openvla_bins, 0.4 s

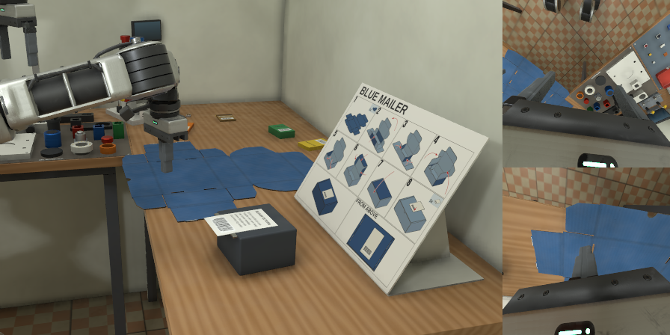R -190 -2 1278, -2 94 35, -63 -28 72, 0. L -535 -254 1312, -2 94 35, -76 -24 61, 110. Base. Camera 527, 2 -94 -35

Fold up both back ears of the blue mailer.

128 128 128 128 128 128 0 128 128 128 128 128 128 255 194 134 171
